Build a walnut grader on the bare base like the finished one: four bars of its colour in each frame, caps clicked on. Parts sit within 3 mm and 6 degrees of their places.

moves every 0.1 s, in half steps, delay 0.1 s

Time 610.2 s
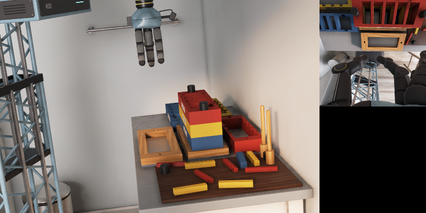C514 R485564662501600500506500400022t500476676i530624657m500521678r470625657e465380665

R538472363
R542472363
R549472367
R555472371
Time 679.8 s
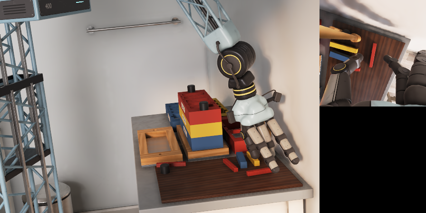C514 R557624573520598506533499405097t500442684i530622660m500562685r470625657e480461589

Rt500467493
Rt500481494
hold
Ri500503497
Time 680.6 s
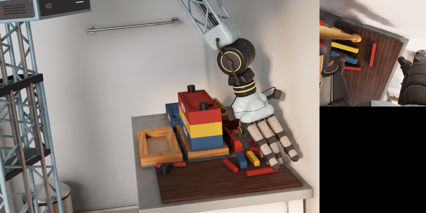C514 R556620573520598506534499406145t500414677i530620661m500582679r470625657e479457589

R446450513498462501500t500509499m500490499e457444467
R422474518497446504500t500508499m500490499e453458463
R407500523497436504500t500506500m500490500
R407508528497432504500t500506500m500490500
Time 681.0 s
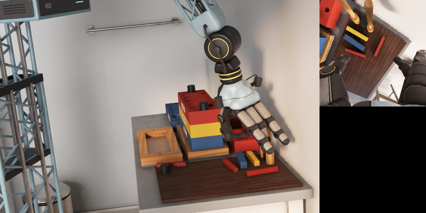C514 R542614577516598510563497423121t500425676i530620661m500569678r470625657e471448582

R411508523496432502500t500507500m500489501
R424504522496432502500t500508499m500489500
R435506518496432502500t500508500m500489500
R448506517496432500500t500508500m500489500
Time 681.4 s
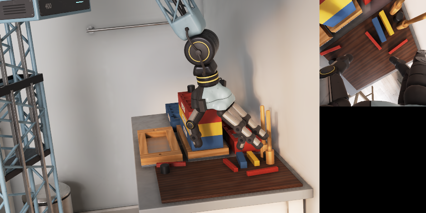C514 R526615581510599513592496461099t500433676i530620661m500556678r470625657e464445576

R457508512496432500500t500509500m500489497
R469508509496434500500t500509500m500488492
R478508506496434500500t500509500m500489488
R487506504496434497500t500509500m500490486e481518480
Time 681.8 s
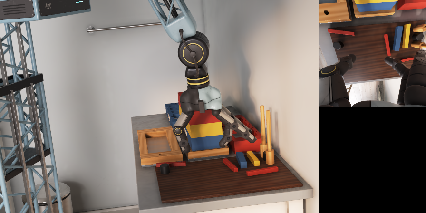C514 R519617583505599513600494507074t500442676i530620661m500540670r470625657e460446573

R495504503496432495500t500509499m500491490e478520477
R500504500496432495500t500510495m500490495
R508506498496434497500t500511490m500490499
R516508497498434496500t500511486m500490500
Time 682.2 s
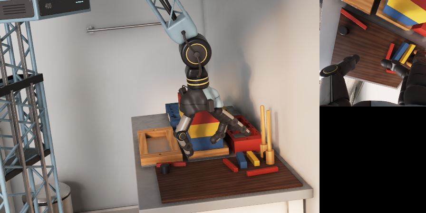C514 R519618583502599511585492552049t500455671i530620661m500528661r470625657e457451569

R526506494498434496500t500510486m500494499
R531506491499432494500t500509491m500495499
R543506488499434494500t500508496
R553508485500434496500t500506499
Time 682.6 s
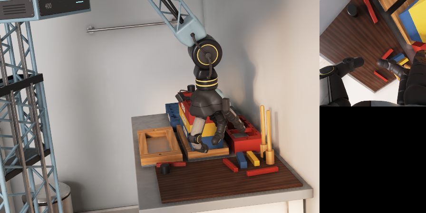C514 R525619582500599511552490585030t500468657i530620661m500521660r470625657e455459566

R567506483500434496500t500506501
R580506481502432495500t500506501e512572501
R590506478501432493500t500505500
R594506474501432493500t500505500
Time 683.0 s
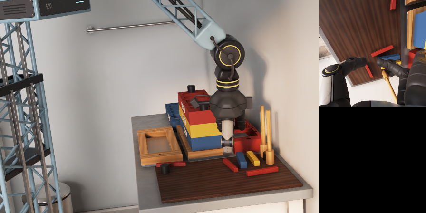C514 R540620578498599512507488599022t500474658i530620661m500520660r470625657e457472566

R592512475502438495500t500500499i500504497m500499500r500498501
R582524480503444496500t500501500i500505496m500500501r500500499
R558536487501460497500m500499500r500501499
R530540492498480496500t500501500i500500499r500499501
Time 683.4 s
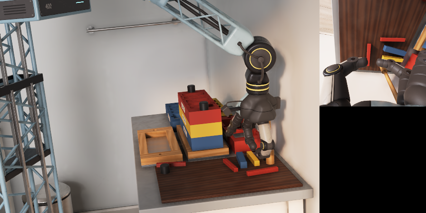C514 R557626574495599513468486594020t500476658i530623658m500519660r470624657e465488574

R508532498t500502500i500502498m500501500r500501500
R497518499m500501500
Ri500503497
R500500500i500504496
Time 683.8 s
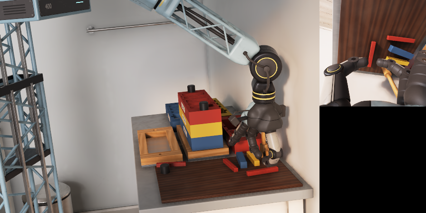C514 R557629574496599512467487594019t500477658i530622660m500520660r470625657e467492575

Re496506497
hold
hold
hold
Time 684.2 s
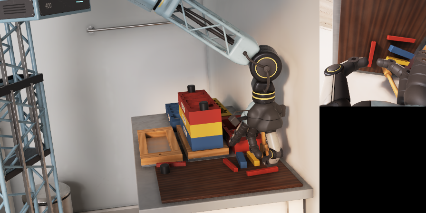C514 R557629573496599512467488594019t500477658i530621660m500520660r470625657e466493575

hold
R493502499500506500500
R486506498500512500500
R480516496500518500500
R480524496500518500500
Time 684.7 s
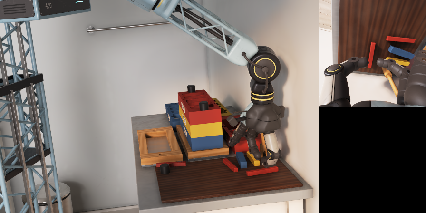C514 R555630573497599512472488595019t500477658i530621660m500520660r470625657e465492574

R488530497500512500500
R495528498500506500500
R498518501
hold
